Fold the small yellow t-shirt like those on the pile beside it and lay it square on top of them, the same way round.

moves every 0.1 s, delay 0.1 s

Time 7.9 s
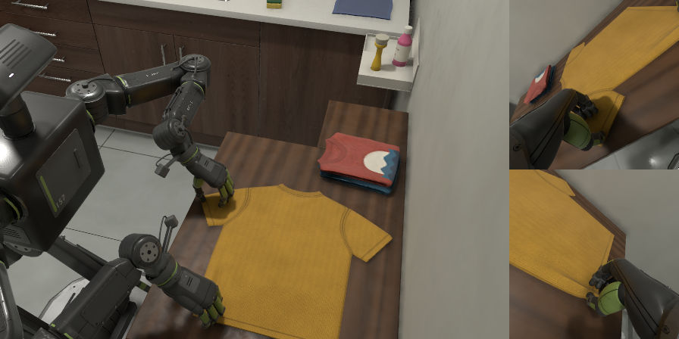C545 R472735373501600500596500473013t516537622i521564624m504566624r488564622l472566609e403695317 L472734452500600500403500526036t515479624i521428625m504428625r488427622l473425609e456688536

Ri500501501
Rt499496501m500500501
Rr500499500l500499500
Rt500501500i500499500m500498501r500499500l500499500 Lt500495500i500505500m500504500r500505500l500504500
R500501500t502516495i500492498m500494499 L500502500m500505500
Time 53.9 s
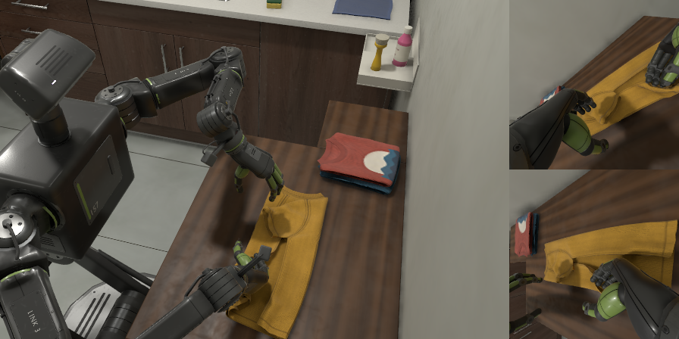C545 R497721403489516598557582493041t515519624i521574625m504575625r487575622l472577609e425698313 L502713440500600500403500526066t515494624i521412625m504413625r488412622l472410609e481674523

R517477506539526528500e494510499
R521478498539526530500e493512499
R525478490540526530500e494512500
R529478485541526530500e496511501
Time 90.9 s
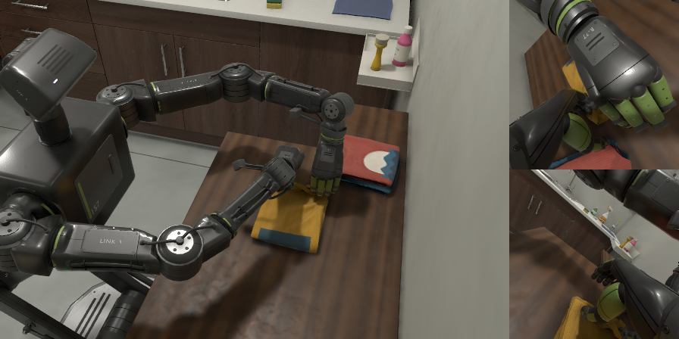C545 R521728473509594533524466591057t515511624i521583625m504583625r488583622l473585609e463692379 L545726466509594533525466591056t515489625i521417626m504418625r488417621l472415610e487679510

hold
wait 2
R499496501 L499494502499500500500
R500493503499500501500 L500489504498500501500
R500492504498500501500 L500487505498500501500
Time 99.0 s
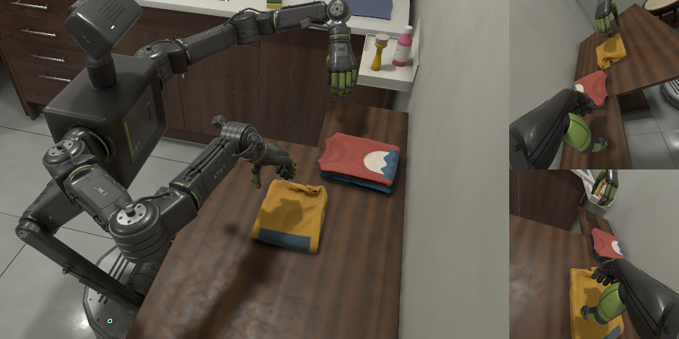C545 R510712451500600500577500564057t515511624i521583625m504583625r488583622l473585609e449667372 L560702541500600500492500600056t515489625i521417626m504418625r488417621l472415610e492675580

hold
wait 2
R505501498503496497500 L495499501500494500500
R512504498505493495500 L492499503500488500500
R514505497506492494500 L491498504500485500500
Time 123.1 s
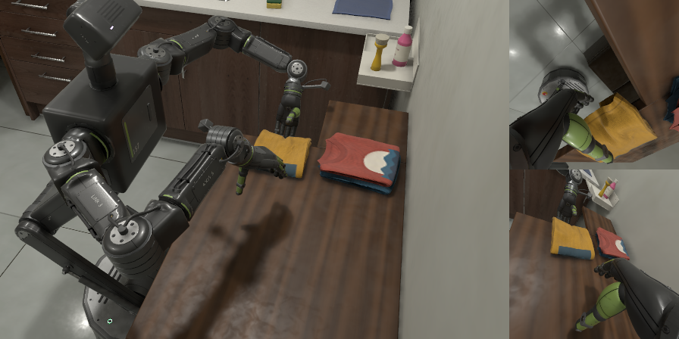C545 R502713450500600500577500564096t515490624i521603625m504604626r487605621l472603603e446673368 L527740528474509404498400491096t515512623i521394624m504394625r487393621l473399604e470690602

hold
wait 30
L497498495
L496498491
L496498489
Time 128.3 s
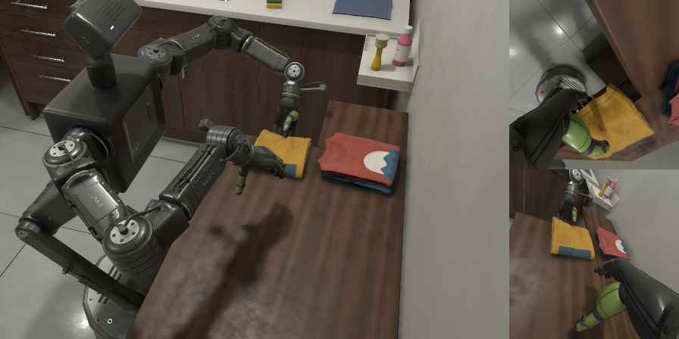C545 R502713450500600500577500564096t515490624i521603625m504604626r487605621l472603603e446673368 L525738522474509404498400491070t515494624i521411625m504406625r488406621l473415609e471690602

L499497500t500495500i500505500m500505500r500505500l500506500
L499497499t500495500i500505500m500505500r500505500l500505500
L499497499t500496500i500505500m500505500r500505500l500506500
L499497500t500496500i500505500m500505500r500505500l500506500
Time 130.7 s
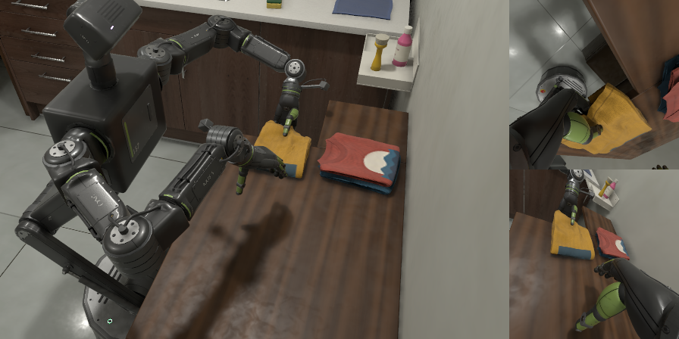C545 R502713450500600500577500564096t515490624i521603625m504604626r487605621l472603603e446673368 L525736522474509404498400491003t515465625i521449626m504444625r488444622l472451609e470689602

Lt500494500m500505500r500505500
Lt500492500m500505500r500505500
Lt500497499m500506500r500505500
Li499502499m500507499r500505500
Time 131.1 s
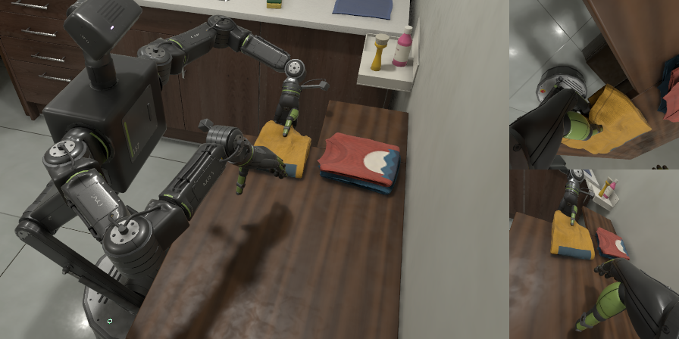C545 R502713450500600500577500564096t515490624i521603625m504604626r487605621l472603603e446673368 L525736522474509404498400491001t514464626i522449626m504447627r488450622l472451609e470689602

Lt501486496i499507498m500504498
Lt502476492i499510496m500504496
Lt503470489i499514495m501505496
Li498514494m501507496
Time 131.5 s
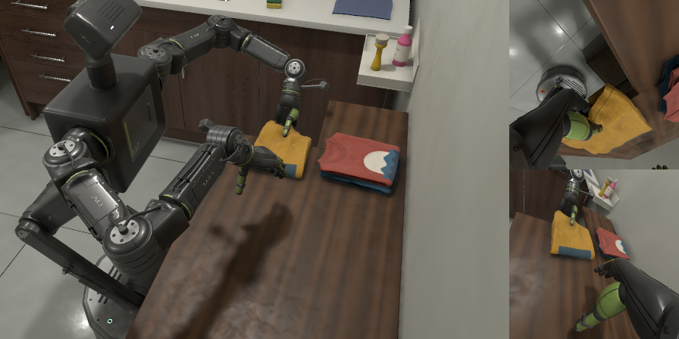C545 R502713450500600500577500564096t515490624i521603625m504604626r487605621l472603603e446673368 L525736522474509404498400491000t514462625i523449626m504448626r488453622l472451609e470689602

hold
hold
hold
hold
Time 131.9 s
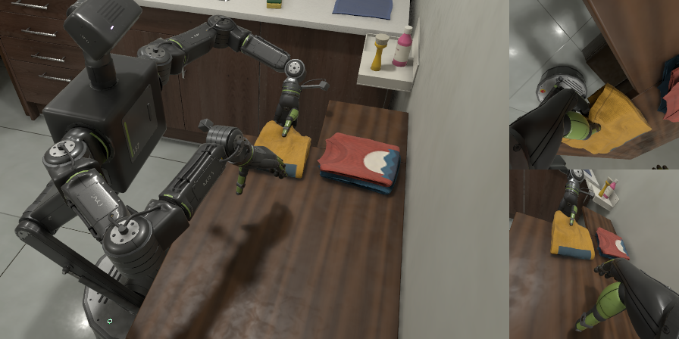C545 R502713450500600500577500564096t515490624i521603625m504604626r487605621l472603603e446673368 L525736522474509404498400491000t512461625i520449626m504447626r488453622l472451609e470689602

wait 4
L499498499
L499495499501500499500
L499491499503500499500
L499489499504500499500
L499489499504500499500
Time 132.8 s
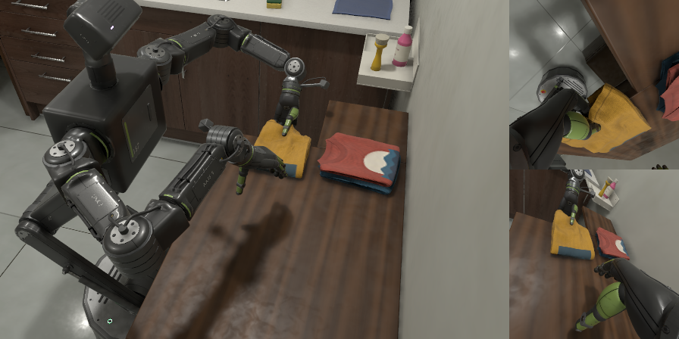C545 R502713450500600500577500564096t515490624i521603625m504604626r487605621l472603603e446673368 L525734522474512404497401489000t512461625i520449626m504447626r488453622l472451609e470688602

L499489499504500499500
L499489499504500499500
L498488497505500499500
L498485495506500498500
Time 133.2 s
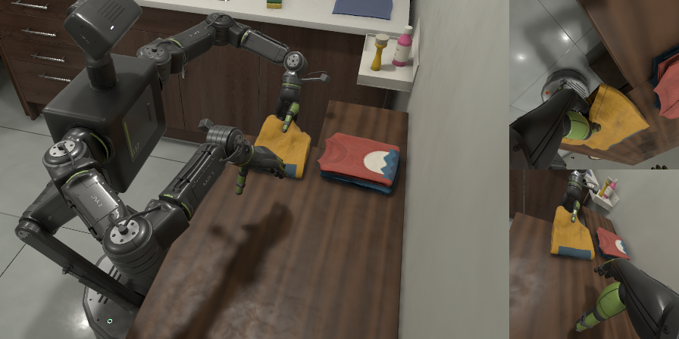C545 R502713450500600500577500564096t515490624i521603625m504604626r487605621l472603603e446673368 L525730522474518405496402482000t512461625i520449626m504447626r488453622l472451609e470686602

L497485494506500498500
L497485494506500498500
L498485495506501498500
L498485495507501498500
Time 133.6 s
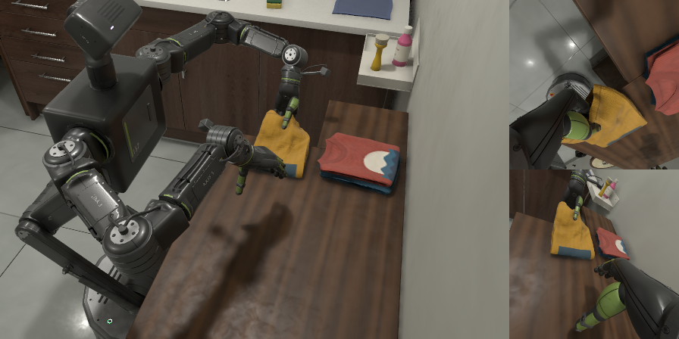C545 R502713450500600500577500564096t515490624i521603625m504604626r487605621l472603603e446673368 L524724520475528407493404473000t512461625i520449626m504447626r488453622l472451609e471684602

L498485494507500498500
L498485494506500498500
L497485493507500499500
L497486491507500498500
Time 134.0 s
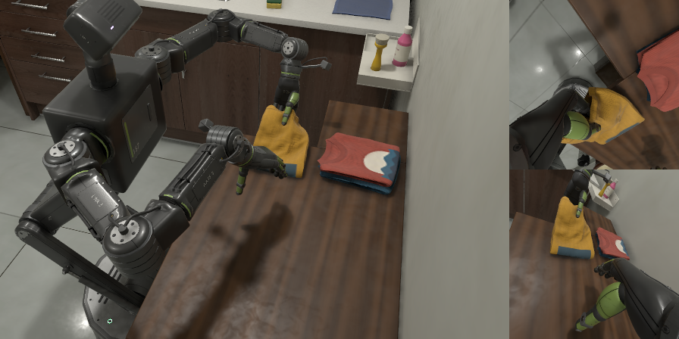C545 R502713450500600500577500564096t515490624i521603625m504604626r487605621l472603603e446673368 L524718518476538411490407464000t512461625i520449626m504447626r488453622l472451609e474682600

L497486490507500498500
L497486491507500498500
L496486491507500498500
L496487491507500498500e509490492
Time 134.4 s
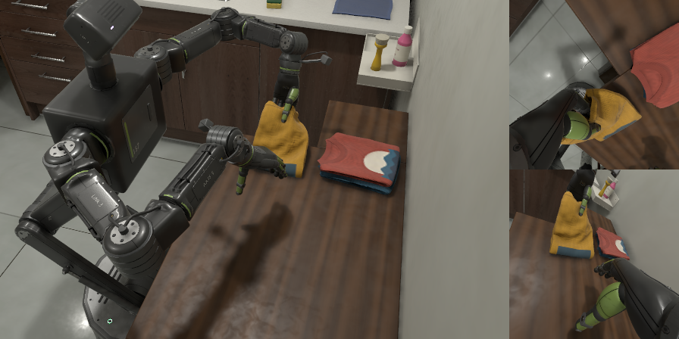C545 R502713450500600500577500564096t515490624i521603625m504604626r487605621l472603603e446673368 L523713514477548415488412454000t512461625i520449626m504447626r488453622l472451609e478679597

L497487490507500498500e510488490
L497487490507500498500
L496487490507501498500
L496486491506501498500
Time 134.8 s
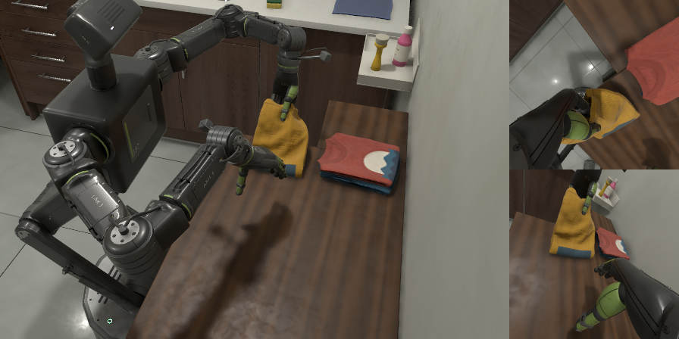C545 R502713450500600500577500564096t515490624i521603625m504604626r487605621l472603603e446673368 L522708511479558421485418444000t512461625i520450626m504447626r488453622l472451609e482675592

L497491495504500499500
hold
hold
hold
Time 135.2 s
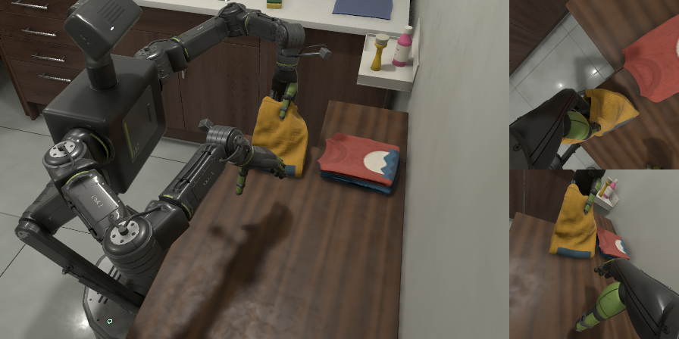C545 R502713450500600500577500564096t515490624i521603625m504604626r487605621l472603603e446673368 L522706509479562424484421440000t512461625i520450626m504447626r488453622l472451609e483673590

hold
L499499499
hold
R499495499e500496500 L499495499e501496499
R499488500e500489500 L499488500e501489500
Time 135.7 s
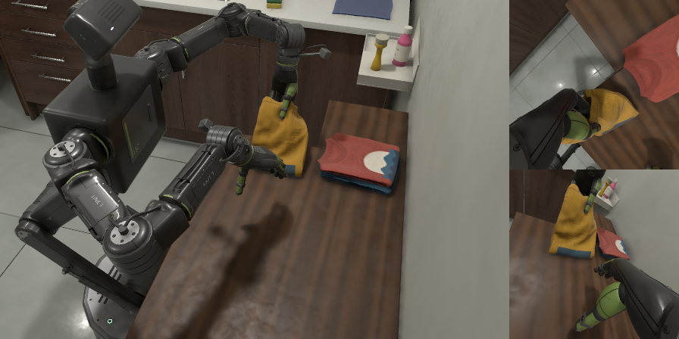C545 R502712450500600500577500564096t515490624i521603625m504604626r487605621l472603603e446672368 L522705509479561424484421441000t512461625i520450626m504447626r488453622l472451609e483673590

R499481500e500482500 L499480500e501482500
R498476500e500478500 L499475500e501478499
R498473499e500477500 L499473499e501477499
R499474499e500477500 L498474499e501477499
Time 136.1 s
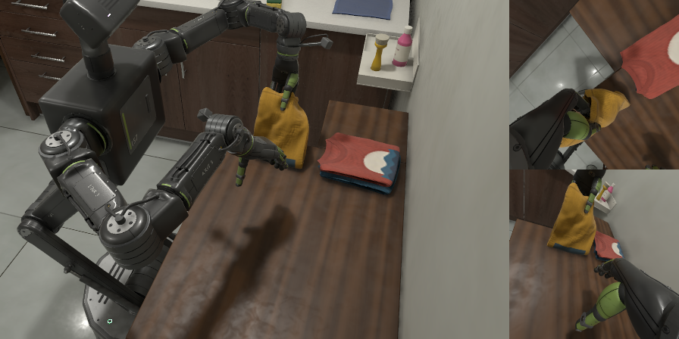C545 R502702450500600500577500564096t515490624i521603625m504604626r487605621l472603603e446663368 L522695509479561424484421441000t512461625i520450626m504447626r488453622l472451609e484664590

R499476499e500478500 L498476499e500478499
R499480500e501481500 L499480500e500481500
R499480500e501481500 L499479500e501481499
R499477500e501478500 L499477500e501478499
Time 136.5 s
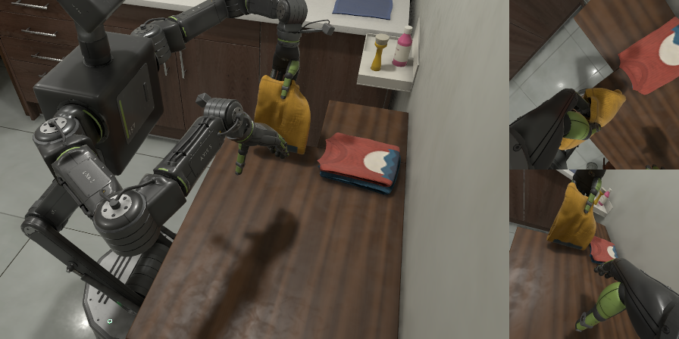C545 R502693450500600500577500564096t515490624i521603625m504604626r487605621l472603603e446654368 L522686509479561424484421441000t512461625i520450626m504447626r488453622l472451609e484655590

R499477500e500478500 L499477499e500477499
R498482499e500482500 L498481499e500482499
R498489499e500487500 L498488499e501486500
Le500493501
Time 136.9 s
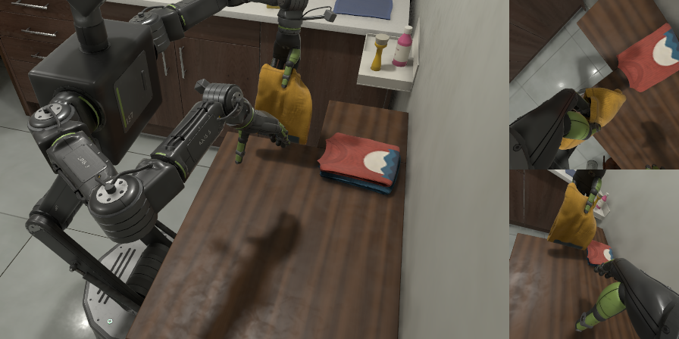C545 R502685450500600500577500564096t515490624i521603625m504604626r487605621l472603603e446646368 L522678509479561424484421441000t512461625i520450626m504447626r488453622l472451609e484646590

L499499500
hold
hold
hold
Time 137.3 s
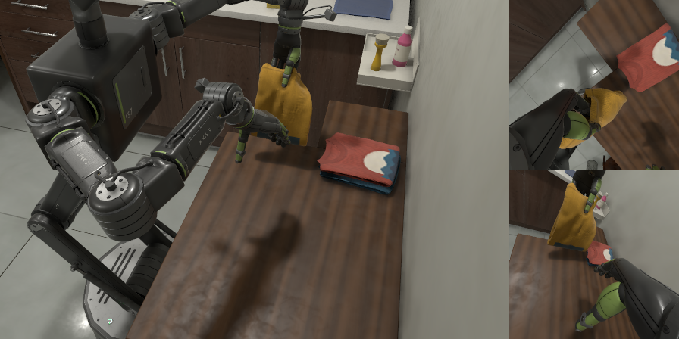C545 R502686450500600500577500564096t515490624i521603625m504604626r487605621l472603603e446645368 L522678509479561424484421441000t512461625i520450626m504447626r488453622l472451609e483646591

hold
hold
hold
hold
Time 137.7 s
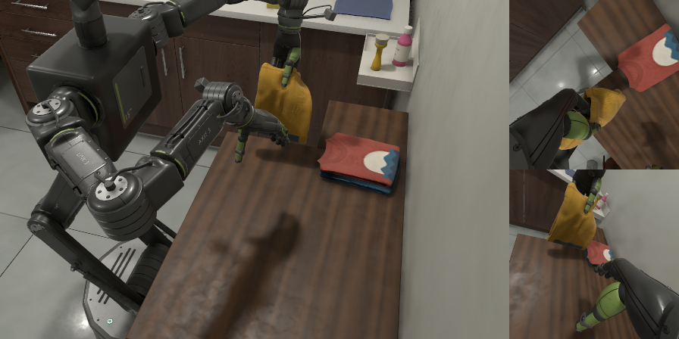C545 R502685450500600500577500564096t515490624i521603625m504604626r487605621l472603603e446645368 L522678509479561424484421441000t512461625i520450626m504447626r488453622l472451609e483646591

L499497498505501498500
L500496497510503497500
L501496495511504496500
L501496495511504496500
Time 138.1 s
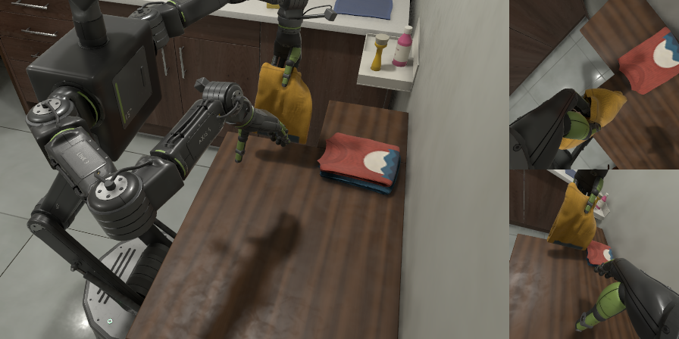C545 R502685450500600500577500564096t515490624i521603625m504604626r487605621l472603603e446645368 L522678509479570432479429433000t512461625i520450626m504447626r488453622l472451609e487644586

L500496496512504496500
L500495496511503496500
L500496496511503496500
L500497496511504496500e507484484
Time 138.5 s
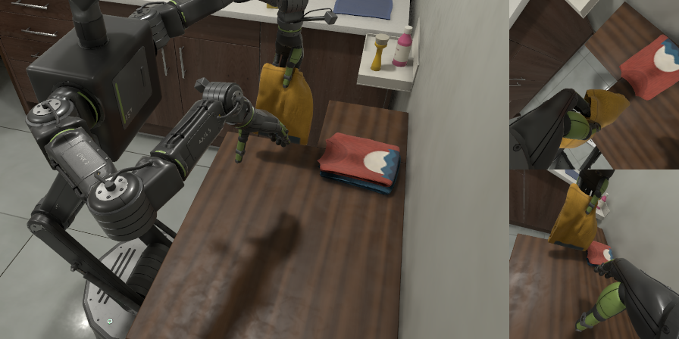C545 R502685450500600500577500564096t515490624i521603625m504604626r487605621l472603603e446645368 L523677508480582446471443423000t512461625i520450626m504447626r488453622l472451609e491640580

L500496496511504496500e505479483
L500496496511504495500e503479484
L501497496510506495500e502481485
L502497496509508494500e501481487
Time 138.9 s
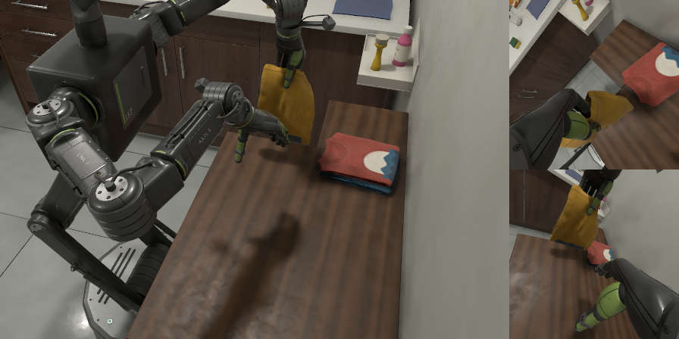C545 R502685450500600500577500564096t515490624i521603625m504604626r487605621l472603603e446645368 L524677506483591462462458417000t512461625i520450626m504447626r488453622l472451609e492631573

L503497497508509494500e500482488
L503497497508509494500
L502498497508509494500e500487488
L502498496508509494500e498484487
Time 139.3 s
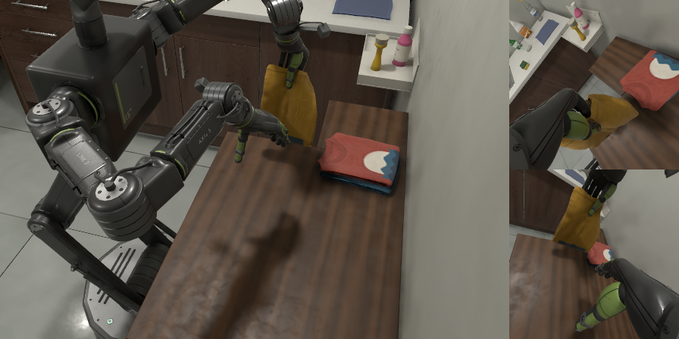C545 R502685450500600500577500564096t515490624i521603625m504604626r487605621l472603603e446645368 L526676506487596476448473419000t512461625i520450626m504447626r488453622l472451609e492624568

L502497496508509494500e499487487
L502497497508509494500
L503497497508508494500
L503498497508508494500
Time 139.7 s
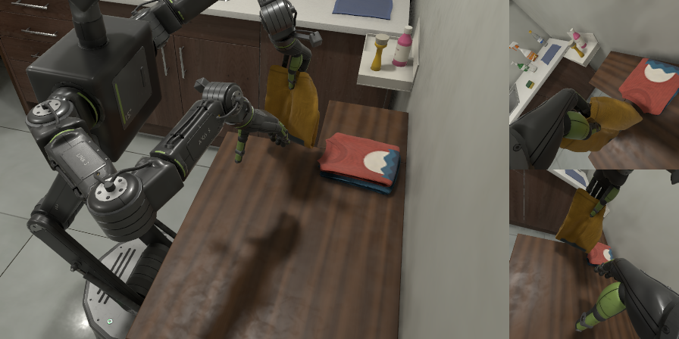C545 R502685450500600500577500564096t515490624i521603625m504604626r487605621l472603603e446645368 L528676505494599489435488425000t512461625i520449626m504447626r488453622l472451609e492620564

L502498497508509495500
L502498496508510495500
L503498496506510494500
L504498497503511493500
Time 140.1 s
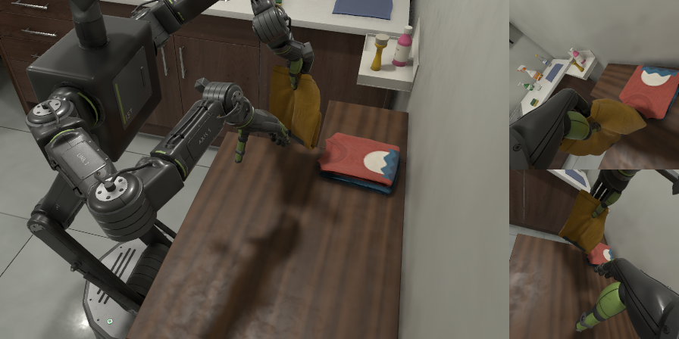C545 R502685450500600500577500564096t515490624i521603625m504604626r487605621l472603603e446645368 L530675503501600501425502434000t512461625i520449626m504447626r488453622l472451609e493618560

L505499498503512493500
L505499498503512494500
L505499498503512494500
L505498498503512494500
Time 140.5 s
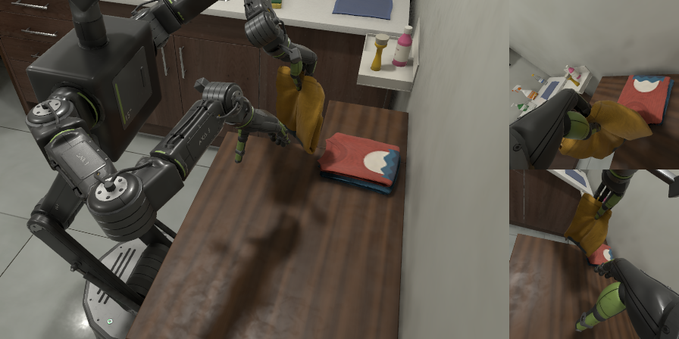C545 R502685450500600500577500564096t515490624i521603625m504604626r487605621l472603603e446645368 L533675502512599505415512449000t512461625i520449626m504447626r488453622l472451609e492618562

L505498497503512494500e498499505
L504499497503512494500
L504499498503512493500
L505499498502512493500e500508509
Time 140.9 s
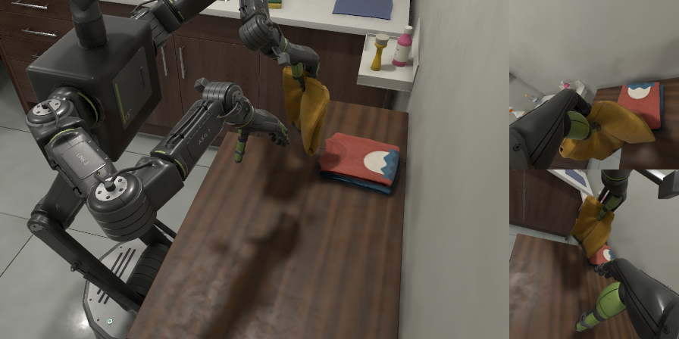C545 R502685450500600500577500564096t515490624i521603625m504604626r487605621l472603603e446645368 L536675501522597507409523467000t512461625i520449626m504447626r488453622l472451609e491619564

L505499498502512494500
L505499498503512494500
L507498498502511495500
L508499497500510497500
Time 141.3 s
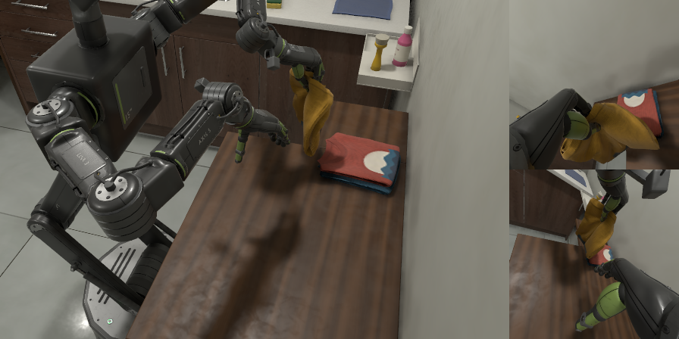C545 R502685450500600500577500564096t515490624i521603625m504604626r487605621l472603603e446645368 L539675500531595505406532484000t512461625i520449626m504447626r488453622l472451609e491621569

L509499497499509497500
L509499497499509497500
L509499498500509497500
L509499498500509497500
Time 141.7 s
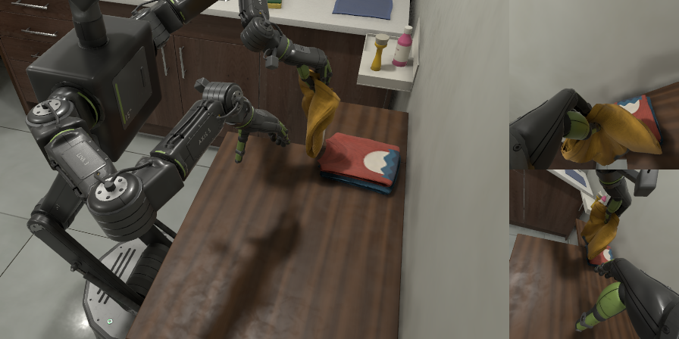C545 R502685450500600500577500564096t515490624i521603625m504604626r487605621l472603603e446645368 L544675499535594500407535497000t512461625i520449626m504447626r488453622l472451609e490624573

L509499498500509497500
L510499497500509497500
L510499497499509497500e498504507
L509499498499509497500
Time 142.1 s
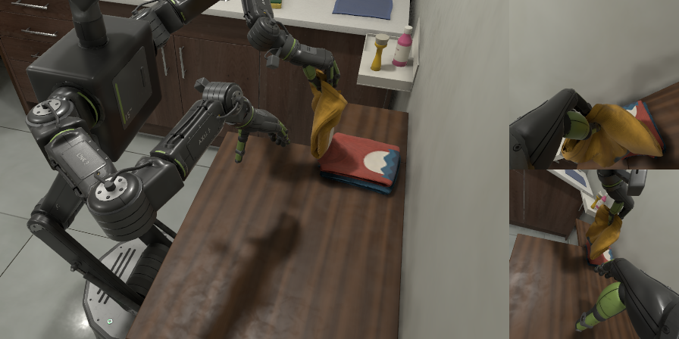C545 R502685450500600500577500564096t515490624i521603625m504604626r487605621l472603603e446645368 L549675497539592495409539510000t512461625i520449626m504447626r488453622l472451609e489627576

L509498498500509497500
L509499498500509497500
L509499497499509497500
L508499497499508498500
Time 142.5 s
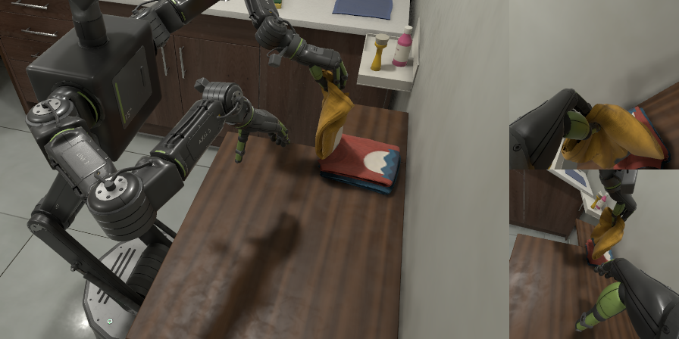C545 R502685450500600500577500564096t515490624i521603625m504604626r487605621l472603603e446645368 L554675496542590489412543522000t512461625i520449626m504447626r488453622l472451609e488629579

L505498498500505499500
L501498499500502499500
hold
L498499500
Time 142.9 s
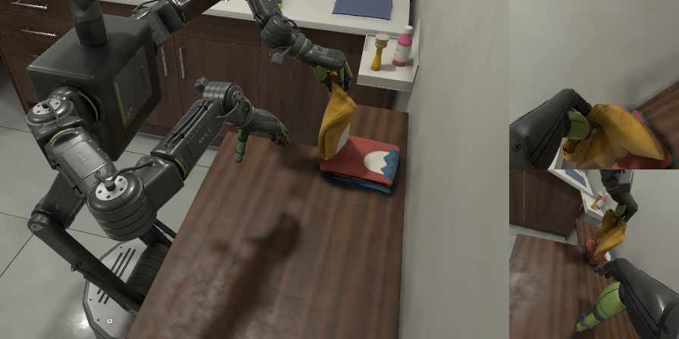C545 R502685450500600500577500564096t515490624i521603625m504604626r487605621l472603603e446645368 L555675495542590487414544526000t512461625i520449626m504447626r488453622l472451609e488630580

hold
hold
hold
hold
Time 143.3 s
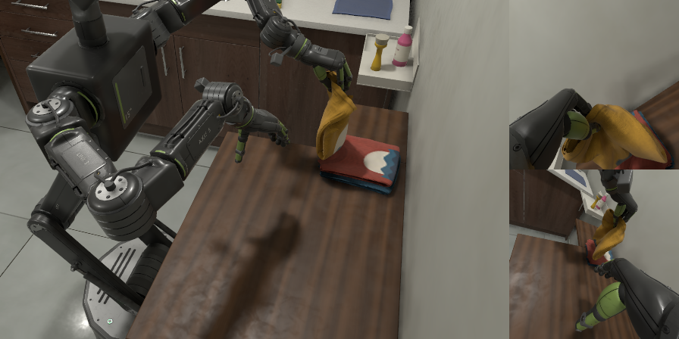C545 R502685450500600500577500564096t515490624i521603625m504604626r487605621l472603603e446645368 L555675495542590487414544526000t512461625i520449626m504447626r488453622l472451609e488630580

hold
hold
hold
hold
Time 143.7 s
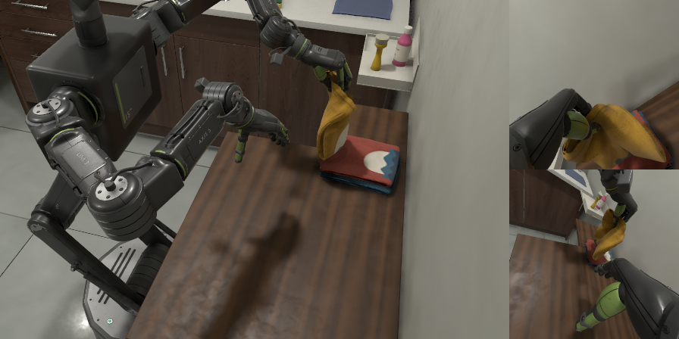C545 R502685450500600500577500564096t515490624i521603625m504604626r487605621l472603603e446645368 L555675495542590487414544526000t512461625i520449626m504447626r488453622l472451609e488630580

hold
hold
hold
hold
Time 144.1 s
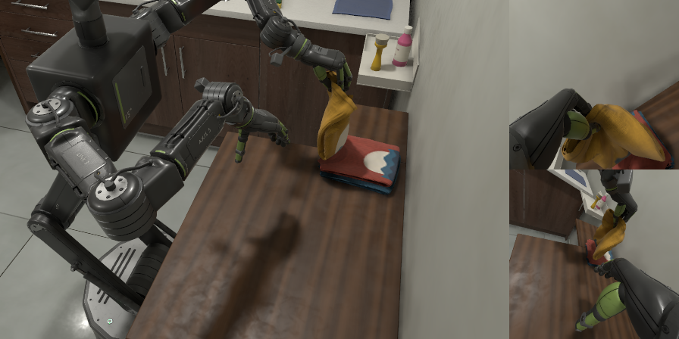C545 R502685450500600500577500564096t515490624i521603625m504604626r487605621l472603603e446645368 L555675495542590487414544526000t512461625i520449626m504447626r488453622l472451609e488630580

hold
hold
hold
hold
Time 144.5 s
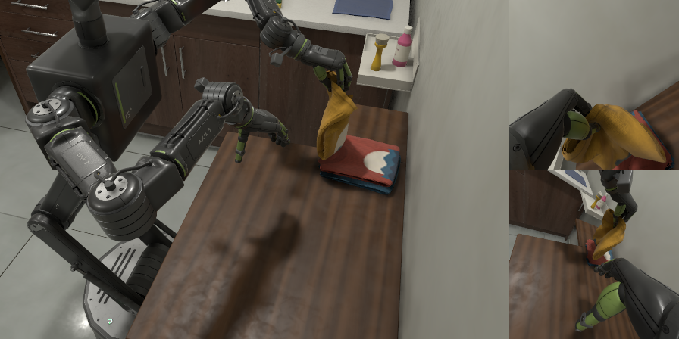C545 R502685450500600500577500564096t515490624i521603625m504604626r487605621l472603603e446645368 L555675495542590487414544526000t512461625i520449626m504447626r488453622l472451609e488630580

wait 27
L499498499
L504499498499500498500
L508499496499500495500
L510500495499499494500
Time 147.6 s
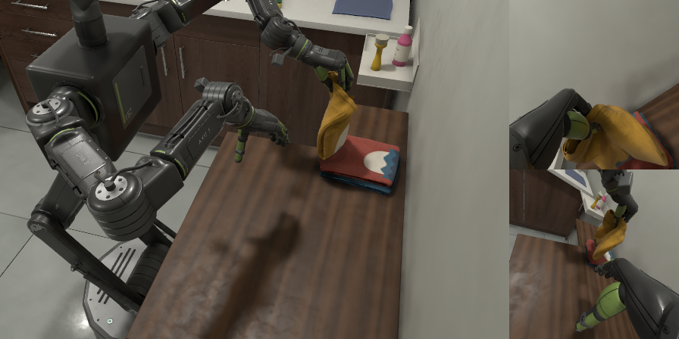C545 R502685450500600500577500564096t515490624i521603625m504604626r487605621l472603603e446645368 L557675495545588486416547526000t512461625i520449626m504447626r488453622l472451609e489631579

L511499495498499494500
L510500496498499494500
L510500496498499493500e505504494
L510499496498499493500
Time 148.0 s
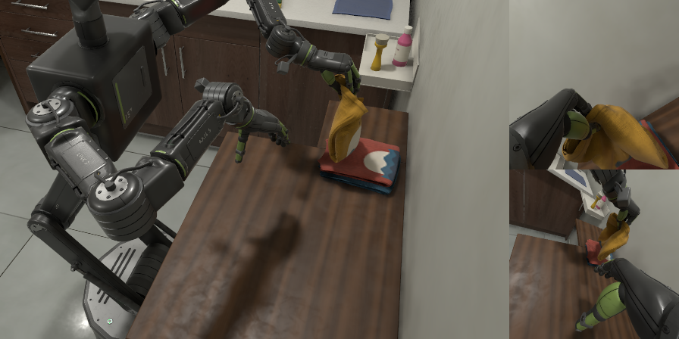C545 R502685450500600500577500564096t515490624i521603625m504604626r487605621l472603603e446645368 L563676493553583485420555523000t512461625i520449626m504447626r488453622l472451609e491634577

L510499495499499494500
L510499495499499494500
L510500496498500494500
L511500496498500494500
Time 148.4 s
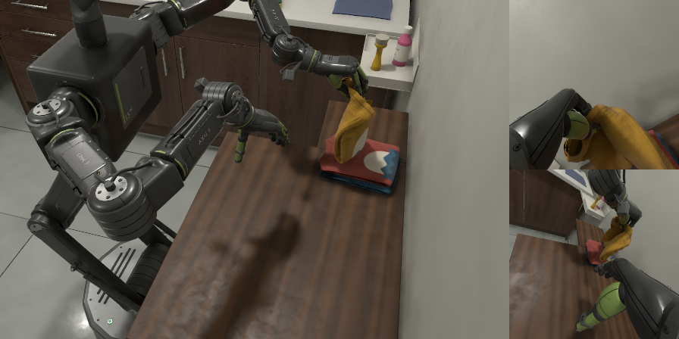C545 R502685450500600500577500564096t515490624i521603625m504604626r487605621l472603603e446645368 L568676491560578483425563521000t512461625i520449626m504447626r488453622l472451609e494637574

L510500495498499494500
L509500496498499494500
L508500497499500495500
L508499497499500496500
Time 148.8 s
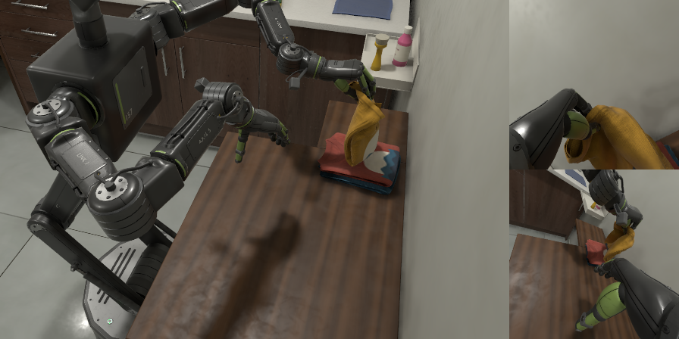C545 R502685450500600500577500564096t515490624i521603625m504604626r487605621l472603603e446645368 L573676489567572482430569519000t512461625i520449626m504447627r488453622l472451609e496640572

L507499496499500496500
L508499496499500496500
L508500497499500496500e504504493
L508500497499500495500e504504493
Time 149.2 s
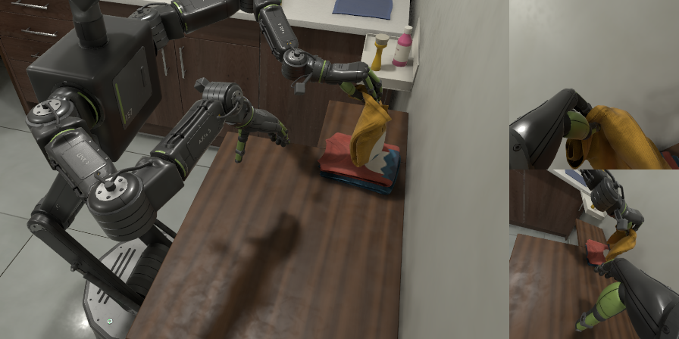C545 R502685450500600500577500564096t515490624i521603625m504604626r487605621l472603603e446645368 L578676487571568481434573517000t512461625i520449626m504447627r488453622l472451609e497643570

L507500496499500495500
L508500497499500496500
L508500497499500496500
L508499497499500496500
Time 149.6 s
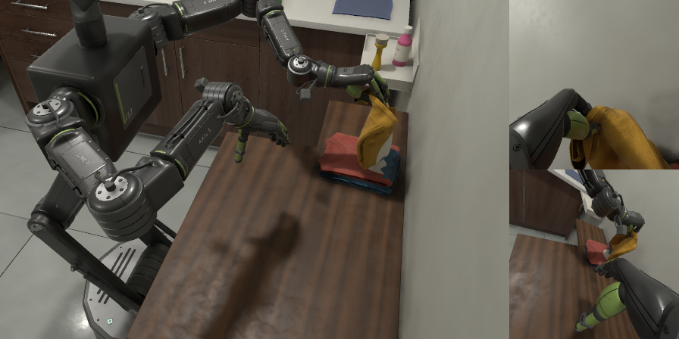C545 R502685450500600500577500564096t515490624i521603625m504604626r487605621l472603603e446645368 L582676486575563480439578516000t512461625i520449626m504447627r488453622l472451609e499645567

L507500497499500496500
L506499497499500496500
L505499498
L504499498499500498500
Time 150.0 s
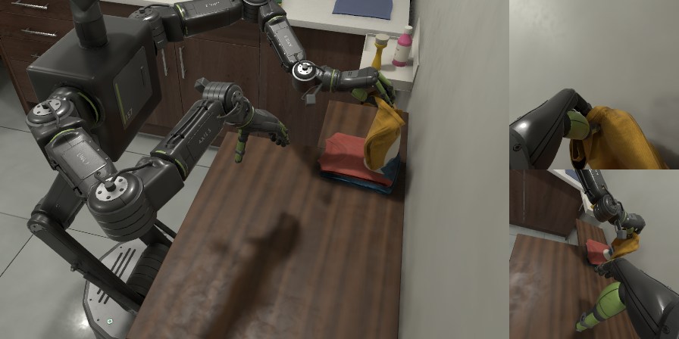C545 R502685450500600500577500564096t515490624i521603625m504604626r487605621l472603603e446645368 L585677484578559479443580515000t512461625i520449626m504447627r488453622l472451609e500648565

L504500498
L504500498500500499500
L503499499500500498500
L501499500
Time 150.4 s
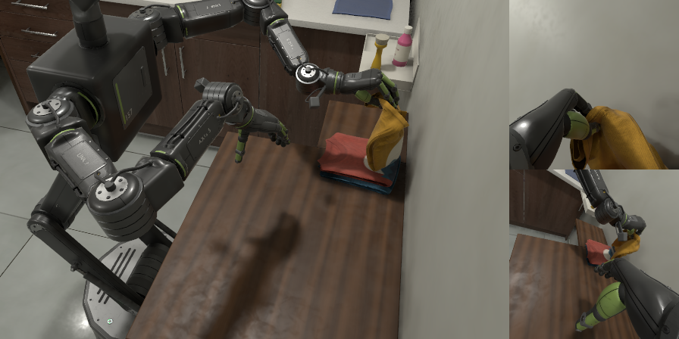C545 R502685450500600500577500564096t515490624i521603625m504604626r487605621l472603603e446645368 L588677484579557479445582515000t512461625i520449626m504447627r488453622l472451609e501649563

hold
hold
hold
hold
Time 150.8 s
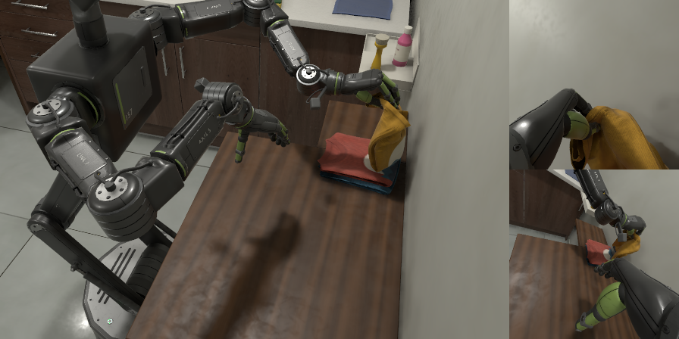C545 R502685450500600500577500564096t515490624i521603625m504604626r487605621l472603603e446645368 L588677484579557479445582515000t512461625i520449626m504447627r488453622l472451609e501649563

hold
hold
hold
hold
